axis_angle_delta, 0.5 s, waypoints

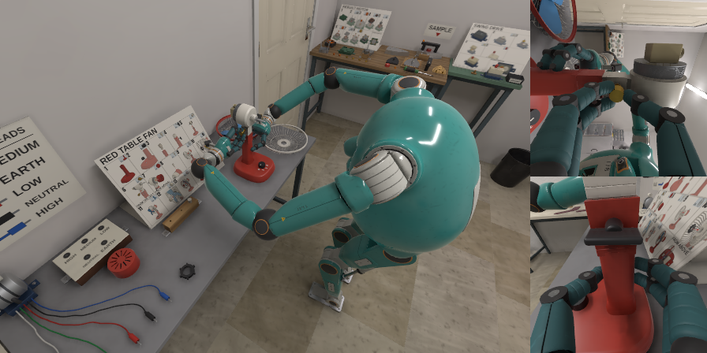R 575 41 111, 0 97 -26, 100 0 -1, 33, tips 0 -25 145, 12 25 146, -12 25 146. L 573 94 214, 1 -100 0, -2 0 100, 8, tips 0 13 145, 12 -13 146, -12 -11 145. Base. Camera 88 746 796, 34 -61 -71, -86 -51 2

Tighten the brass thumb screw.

right position: 0.1 -0.1 0.0; gripper: 1.8; thumb: 0.0 2.2 -0.8; index: 0.0 -1.6 -0.5; middle: 0.0 -1.7 -0.5
left position: -0.1 -0.1 -0.4; rotation: 0.02 -1.00 0.00 47.9; gripper: 0.0; thumb: 0.0 -1.8 -0.8; index: 0.0 1.5 -0.6; middle: 0.0 1.0 -0.4
base: 0.0 0.0 0.0
